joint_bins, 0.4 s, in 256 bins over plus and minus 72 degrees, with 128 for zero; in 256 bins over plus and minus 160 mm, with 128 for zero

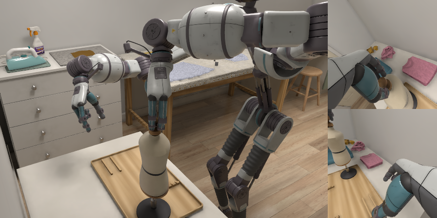R joints 74 27 -41 79 84 -76 -2, 788 -39 206, -35 35 -87, 70 71 0, 60, tips 21 3 153, 22 112 154, 9 55 93. L joints 147 50 -123 111 81 -100 128, 676 328 391, 2 -3 -100, -27 -96 3, 34, tips 22 -30 153, 34 -85 154, 9 -85 154. Torso joints 496. Camera 976 1015 833, -38 -79 -48, -91 42 3

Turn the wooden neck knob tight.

128 128 128 129 128 128 128 129 128 128 128 128 128 128 128 128 128 126 113 120 102 169 114 188 56 128 125 128 128 132 128 128 131 128 127
